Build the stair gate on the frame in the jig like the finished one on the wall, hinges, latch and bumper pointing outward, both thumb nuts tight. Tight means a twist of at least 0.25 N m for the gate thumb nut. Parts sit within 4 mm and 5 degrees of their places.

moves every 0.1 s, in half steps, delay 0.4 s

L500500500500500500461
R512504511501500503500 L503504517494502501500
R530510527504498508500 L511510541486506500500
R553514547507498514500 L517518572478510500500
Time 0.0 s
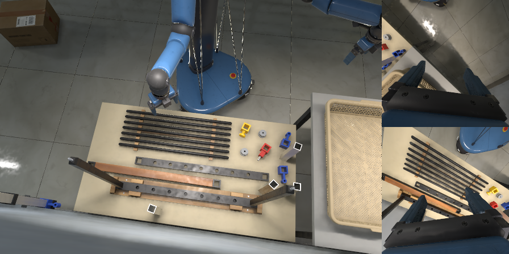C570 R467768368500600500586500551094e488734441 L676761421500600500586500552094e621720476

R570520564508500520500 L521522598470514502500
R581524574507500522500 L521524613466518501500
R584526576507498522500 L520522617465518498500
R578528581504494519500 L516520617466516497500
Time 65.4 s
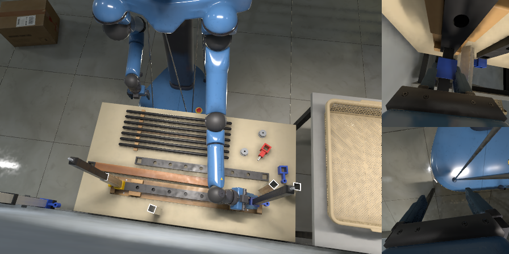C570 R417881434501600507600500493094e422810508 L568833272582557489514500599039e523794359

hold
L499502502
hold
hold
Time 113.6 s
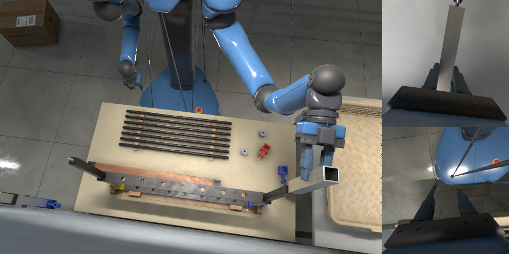C570 R417848434501600507600500493054e422777509 L567664272487534407599501486031e563719351

L501520503
L502522501
L500530500
L499544502
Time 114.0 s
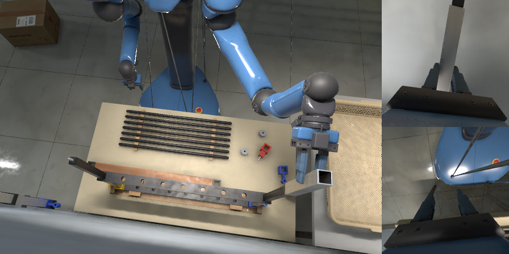C570 R417848434501600507600500493054e422777509 L567670272487534407599501486031e563725352

L500566500
L500586500
L500598500
L500600500
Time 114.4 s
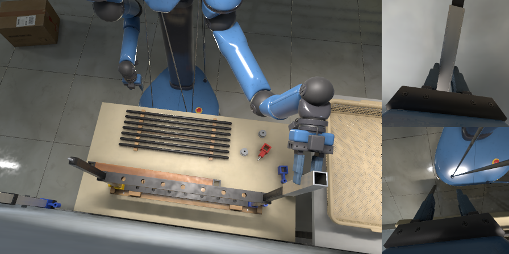C570 R417848434501600507600500493054e422777509 L567678272487534407599501486031e562732353

L499600502
L499602502
L500602500
L500600500
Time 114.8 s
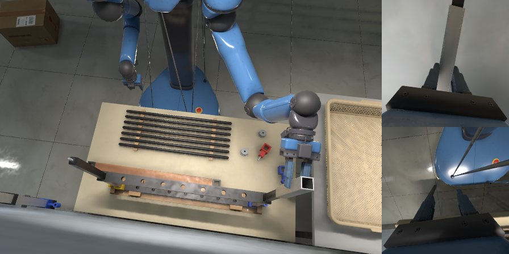C570 R417848434501600507600500493054e422777509 L567699272487534407599501486031e559750360

L499594502
L499584502
L500562500
L500540500
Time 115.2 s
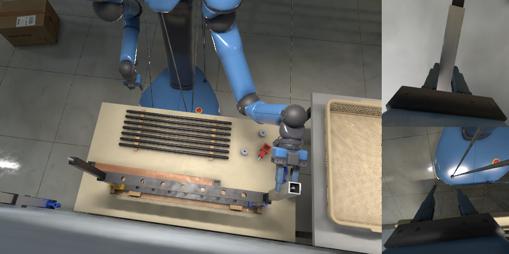C570 R417848434501600507600500493054e422777509 L567722272487534407599501486031e555767369

L499528502
L499522502
L500512500
hold
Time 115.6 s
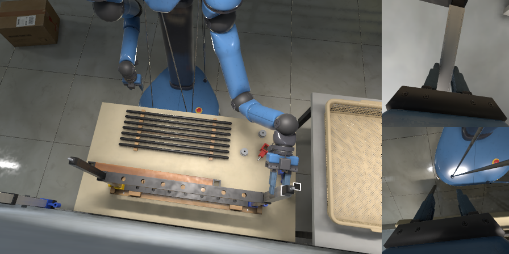C570 R417848434501600507600500493054e422777509 L567737272487534407599501486031e551775376

hold
L500500500500500500515
hold
hold
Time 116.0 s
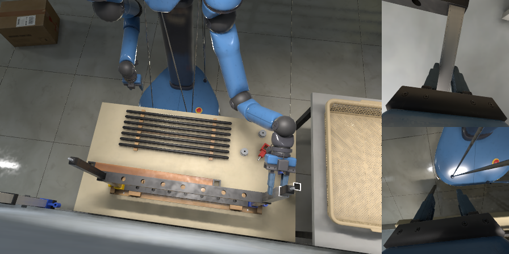C570 R417848434501600507600500493054e422777509 L567740272487534407599501486031e551776378

hold
hold
hold
L501492513
L505478532
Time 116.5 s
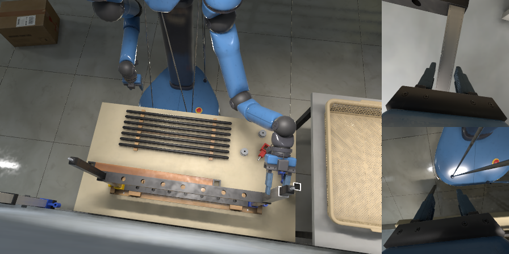C570 R417848434501600507600500493054e422777509 L567740272487534407599501486046e551776378

L508466549
L508460556
L515476553502500497500
L524508540506502494500
L538544526508502491500
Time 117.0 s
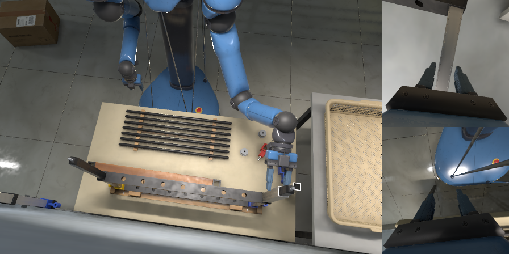C570 R417848434501600507600500493054e422777508 L568736278487534407599501486046e552777379

L551574517511504488500
L559594516510504485500
L562600515506504487500
L562602515506504492500
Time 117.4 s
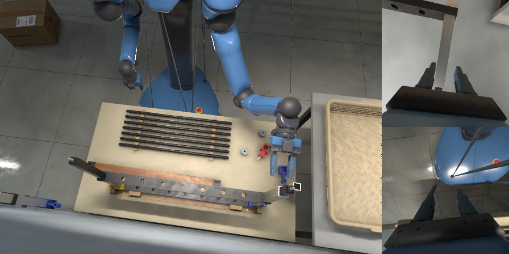C570 R417848434501600507600500493054e422777509 L573737288488538408599497485046e555778383

L561600517504502493500
L562600520
L562600522503496502500
L558600522506494506500
